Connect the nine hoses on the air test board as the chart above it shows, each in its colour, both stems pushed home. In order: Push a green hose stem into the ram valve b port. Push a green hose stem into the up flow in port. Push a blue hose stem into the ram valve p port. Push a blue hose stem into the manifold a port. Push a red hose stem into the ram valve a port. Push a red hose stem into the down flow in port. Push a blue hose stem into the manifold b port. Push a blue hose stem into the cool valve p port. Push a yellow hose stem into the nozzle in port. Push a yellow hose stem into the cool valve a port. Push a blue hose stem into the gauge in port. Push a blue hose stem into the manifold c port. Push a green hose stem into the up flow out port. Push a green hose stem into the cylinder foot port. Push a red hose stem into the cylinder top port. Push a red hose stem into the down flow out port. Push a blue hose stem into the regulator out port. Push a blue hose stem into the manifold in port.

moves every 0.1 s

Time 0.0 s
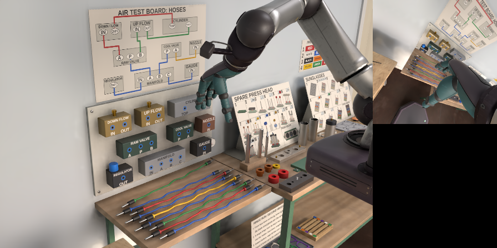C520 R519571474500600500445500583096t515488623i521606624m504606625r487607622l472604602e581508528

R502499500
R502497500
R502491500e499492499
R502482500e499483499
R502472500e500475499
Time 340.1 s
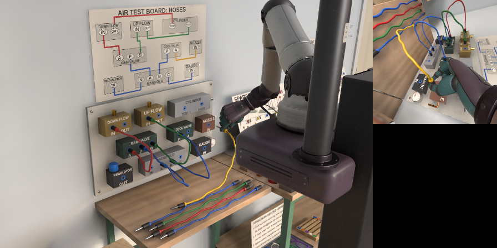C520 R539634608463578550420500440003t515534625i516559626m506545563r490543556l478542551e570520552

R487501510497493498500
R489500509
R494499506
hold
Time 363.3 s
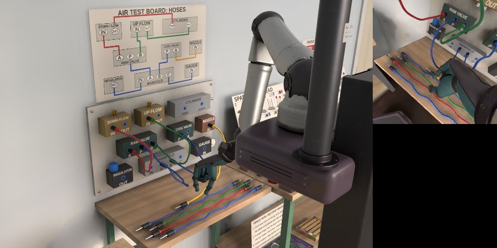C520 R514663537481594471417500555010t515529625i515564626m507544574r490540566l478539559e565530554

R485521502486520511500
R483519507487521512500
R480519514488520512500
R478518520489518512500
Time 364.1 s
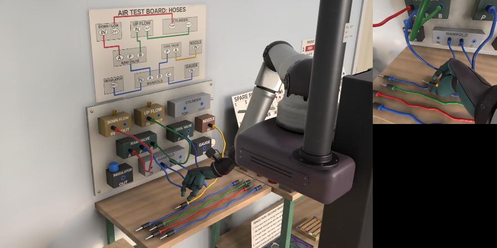C520 R502673546453580464439500579009t515529625i515563625m507544574r490540566l479539559e576553558

hold
hold
R500499500i499502500
Ri499502500
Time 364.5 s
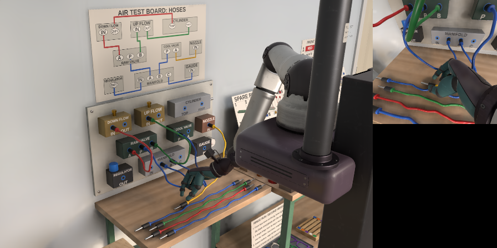C520 R501674546452580464440500580010t515529625i515564625m507544574r490540566l479539559e576553558

hold
R500500500t500501500i500501500
R499504501499499501500
R499508502
R499513503499499502500
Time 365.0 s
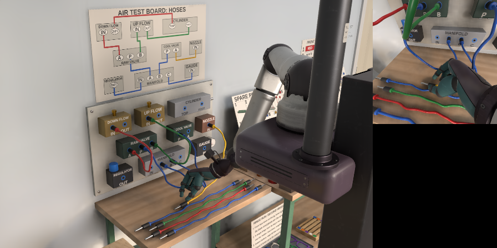C520 R501675547452580463440500580009t516530625i515564625m507544574r490540566l479539559e576555558

R499514503
R499514502l500500501
R498512502
R497509504i500500501
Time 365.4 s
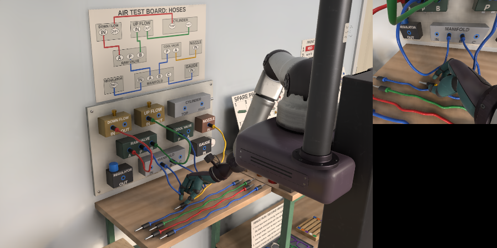C520 R500679548451579463439500579009t516530625i515564625m507544574r490540566l479539560e576559558

R495506506
R494504508i500499500
R494503507l500501500
R496503505
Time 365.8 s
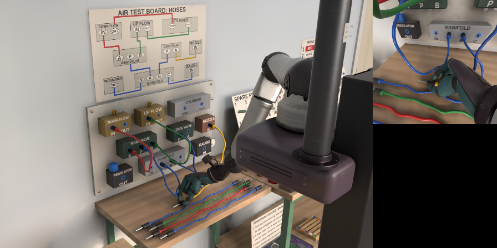C520 R498681550451579463439500579008t516530625i515563625m507544574r490540566l479539560e575561557

R499502502l500500499
hold
R501501499
hold
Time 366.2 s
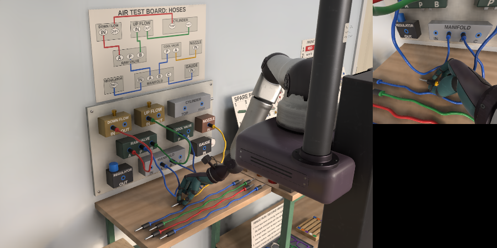C520 R498681551451579463439500579008t516530625i515563625m507544574r490540566l479539559e575562557

Rt499500499i499501500
R500500499
hold
Ri499502500
Rt498500500
Rt499504500i500496500
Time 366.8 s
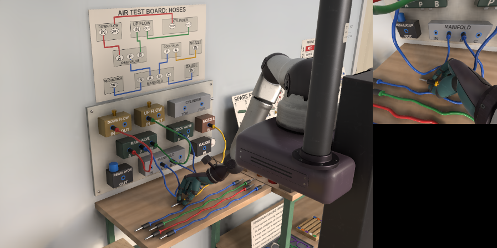C520 R498682551451579463439500579008t516530624i515563625m507544574r490540566l479539559e575562557

hold
hold
Rt499499500i500497500
Rt500506498i501493498m500500499r500500499
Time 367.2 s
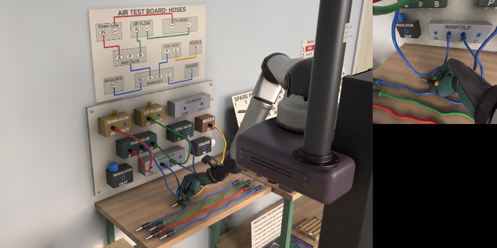C520 R498681551451579463439500579005t516532624i516560626m507544574r490540566l479539559e575562557

Rt501514496i503486495m500500497r500500497l500500497
Rt501517495i503485494l501500497
Rt500511497i501491497m500500497r500500497
Rt500508498i500493498m500500497r500500497l501501498
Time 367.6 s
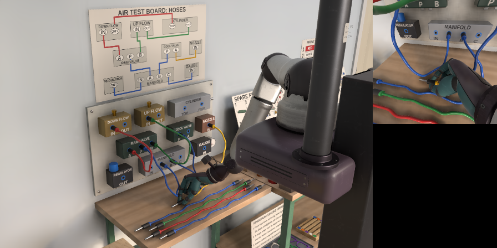C520 R498681551451579463439500579003t516533624i517558625m507544571r490540563l479539557e575562557

Rm500500497l500500498
Rm500500497r500500497l500500498
Rt500509498m500500497r500500497l500500498
hold
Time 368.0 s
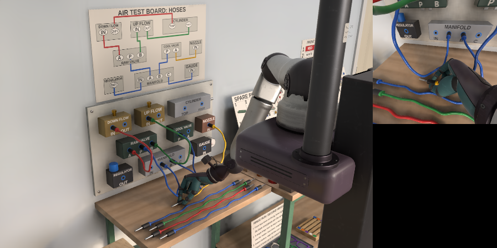C520 R498681551451579463439500579003t516533624i516558625m507544568r491540560l479540554e575562557

Ri501491497m500500497r500501497l500501498
Rt501511497i502489497m500500497l500501498
R500498499t501514496i503486495
R500495499t501516495i503485494m500501498r499501499l500501499
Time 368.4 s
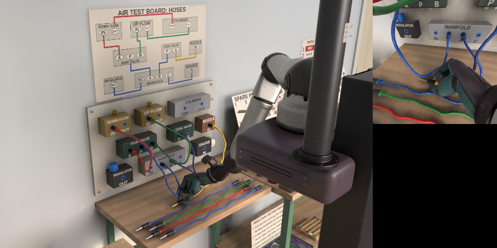C520 R498681551451579463439500579003t516534624i517558626m507544564r491541557l479541552e575562557

R502493498t501514496i502486495l500501499
R506492495t500509497i500491497m500501499r499501499
R510493492r500502499
R514495489
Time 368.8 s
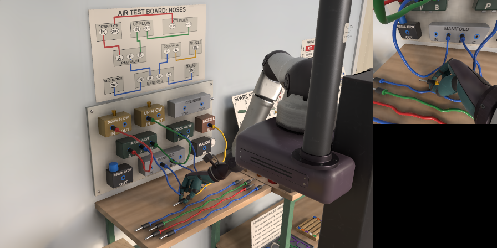C520 R500679549451579463439500579004t515533624i516558626m507545563r490543556l478542551e576560558

R515497488
R515499488
R511500490
hold
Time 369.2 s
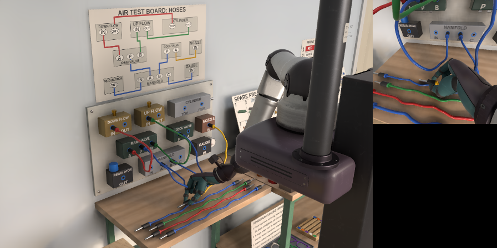C520 R503679546451579463439500579004t515533624i516558626m507545563r490543556l478542551e578559558

hold
hold
R501499499
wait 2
R500501500
R500502500
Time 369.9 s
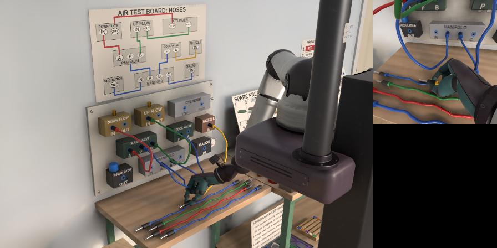C520 R504679546451579463439500579004t515533624i516558626m507545563r490543556l478542551e579559558

hold
hold
hold
hold
Rt501509498i501492497m500499501r500499501l500500501
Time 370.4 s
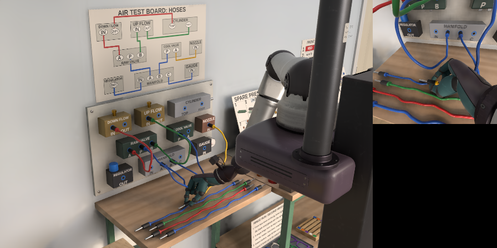C520 R504680546451579463439500579004t515533624i516558626m507545563r490543556l478542551e579560558

Rt501504499i501497499m500499505r500498503l500500503
Rt501500500i500502500m499499508r500497508l501498506
Rt500498500i500503500m499499509r500499505l501498507
Ri499503500r500499503
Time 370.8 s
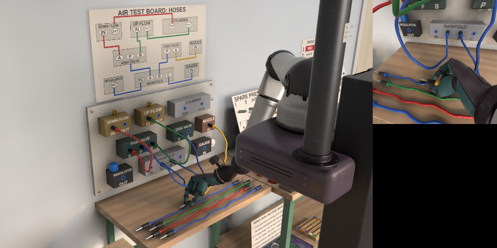C520 R504680546451579463439500579005t515532624i516561626m506544570r490540562l479540556e579560557

Rr500500502l500499503
R500500499m500500502
Rr500500502
R500501499r500500502
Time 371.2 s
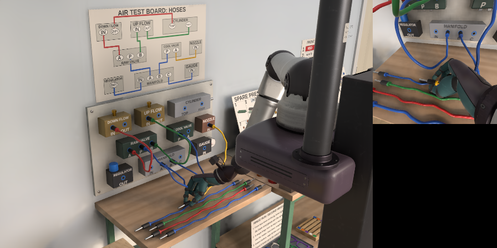C520 R504680546451579463439500579007t515531624i515563626m506543574r490540564l478539559e579560557

Rr500500502
R501501499
hold
hold
hold
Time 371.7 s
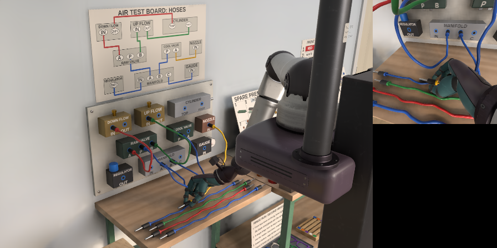C520 R504680546451579463439500579007t515531624i515563626m506543574r490540566l478539559e578560557

Rt500505500i501494500
hold
Rt500505500i501493500
Rt501504499i501494498
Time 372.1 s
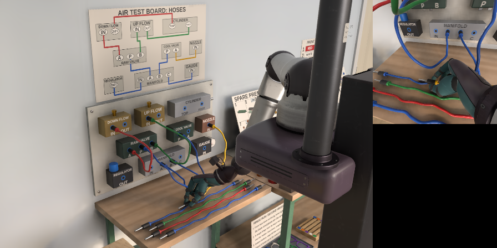C520 R504680546451579463439500579003t515533625i516560627m506543574r490540566l478539559e579560557

Rt501511496i502487495m500500497r500500498l500501498
Rt502518493i503481492r500500497l501500497
Rt502520492m500500497l501501497
Rt502521493i503481492m500500497r500500497l501501497
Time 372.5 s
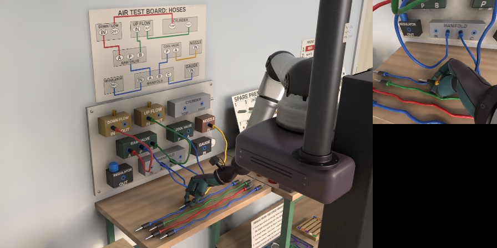C520 R504680546451579463439500579002t515534624i516558626m506544571r490540563l479540557e579560557

Rt502520493m500500497r500500497
Rm500500497l500500498
Rm500500497r500500497l500500498
hold
Rm500500497r500501497l500501498
hold
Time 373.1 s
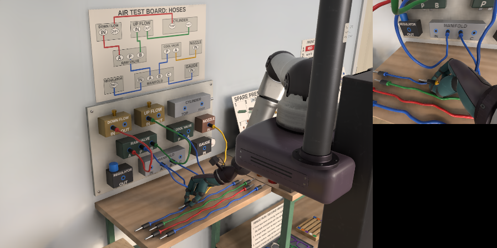C520 R504680546451579463439500579002t515534624i516557625m506544566r490541558l479541553e578560557

Rm500500497l500501498
R501497499m500500497r499501499
R502494497
R506492493
R509491489m500501499r500501499
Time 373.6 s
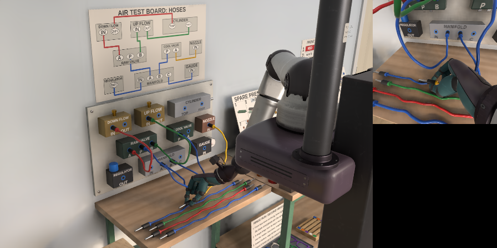C520 R505679546451579463439500579002t515534624i516557625m506544563r490542557l478542551e579559558

R510493488
R508495490
hold
hold
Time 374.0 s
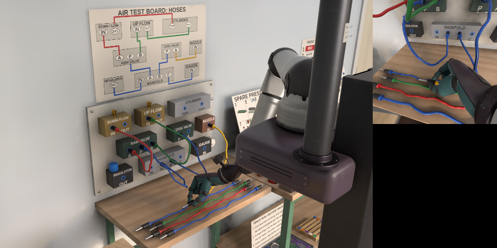C520 R507677543451579463439500579003t515534624i516557625m506545563r490542556l478542551e580558558

R501499498
hold
hold
hold
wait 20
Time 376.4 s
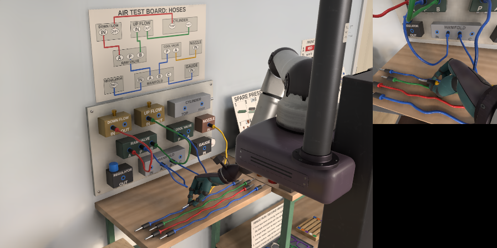C520 R507677542451579463439500579003t515533624i516557625m506545563r490542556l478542551e580558558

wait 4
R504496497500502500500
R509492495499504500500
R518484491499510499500t503521493i504480492r500501499
R525475489499515499500
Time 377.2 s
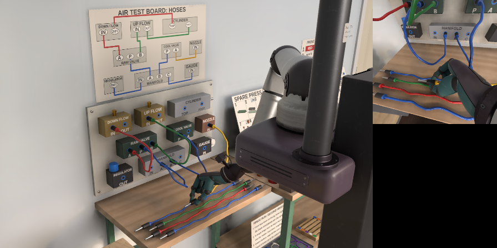C520 R510675541449579465444501583002t515534624i521557626m506545563r490543556l478542551e582556558

R530467489498521499500
R531461492498524499500
R530458497498526499500
R527457502498526499500
